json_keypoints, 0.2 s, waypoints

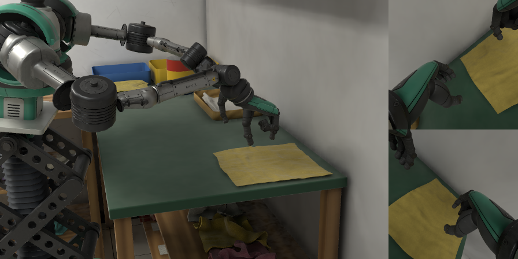R 651 -209 84, 5 6 -100, 94 33 7, 32, tips 15 14 125, 15 79 125, 6 43 74, -10 40 66, -21 39 60. L 612 -26 88, 8 -3 -100, -100 -6 -8, 49, tips 14 -14 125, 21 -79 126, 4 -79 125, -13 -79 121, -28 -81 109. Base. Camera 400 -1477 533, 6 95 -31, 100 -7 -4
{"right": {"points": [644.9, -216.0, 203.8, 626.5, -217.6, 82.4, 675.2, -200.4, 85.8], "thumb": [15.1, 14.4, 124.5], "index": [15.3, 78.9, 125.3], "middle": [6.3, 43.3, 74.1], "ring": [-9.8, 40.2, 66.3], "little": [-21.1, 38.6, 59.7]}, "left": {"points": [603.0, -23.2, 208.0, 577.7, -28.4, 85.8, 646.8, -24.5, 91.1], "thumb": [14.5, -14.4, 124.5], "index": [21.4, -78.8, 125.5], "middle": [3.6, -78.9, 125.1], "ring": [-12.9, -79.3, 121.4], "little": [-28.0, -81.3, 109.1]}, "base": [0.0, 0.0, 0.000]}

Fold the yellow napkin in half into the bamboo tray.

{"right": {"points": [644.2, -214.1, 204.4, 625.8, -216.0, 83.0, 674.5, -198.8, 86.4], "thumb": [15.2, 14.7, 124.5], "index": [15.4, 79.1, 125.3], "middle": [6.2, 42.7, 73.6], "ring": [-9.9, 40.4, 65.6], "little": [-20.9, 38.6, 59.8]}, "left": {"points": [602.7, -21.5, 208.2, 577.4, -26.9, 85.9, 646.8, -23.0, 91.3], "thumb": [14.6, -14.2, 124.5], "index": [21.4, -79.0, 125.5], "middle": [3.6, -78.9, 125.0], "ring": [-12.8, -79.5, 121.4], "little": [-28.0, -81.5, 109.1]}, "base": [-1.4, -13.1, -0.058]}
